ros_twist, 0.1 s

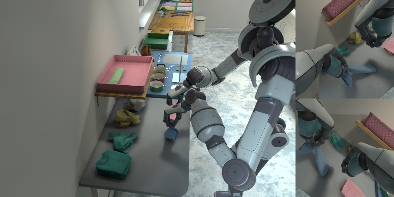R 495 -39 938, 1 0 -100, 99 17 1, 0, tips 20 52 153, 30 65 155, 5 64 154. L 495 121 935, 1 1 -100, -99 17 -1, 0, tips 22 -52 153, 30 -71 154, 5 -65 154. Base. Camera 456 1285 1892, 13 -82 -56, -99 -15 -1

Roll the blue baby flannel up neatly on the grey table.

right_twist: {linear: {x: -0.012, y: 0.013, z: 0.016}, angular: {x: 0.00, y: 0.00, z: 0.00}}
right_gripper: {position: 0.000}
right_thumb: {thumb_x: 0.000, thumb_y: 0.000, thumb_z: 0.000}
right_index: {index_x: 0.000, index_y: 0.000, index_z: 0.000}
right_middle: {middle_x: 0.000, middle_y: 0.000, middle_z: 0.000}
left_twist: {linear: {x: 0.000, y: 0.004, z: 0.014}, angular: {x: 0.00, y: 0.00, z: 0.00}}
left_gripper: {position: 0.000}
left_thumb: {thumb_x: 0.000, thumb_y: 0.000, thumb_z: 0.000}
left_index: {index_x: 0.000, index_y: 0.000, index_z: 0.000}
left_middle: {middle_x: 0.000, middle_y: 0.000, middle_z: 0.000}
cmd_vel: {linear: {x: 0.000, y: 0.000}, angular: {z: 0.00}}
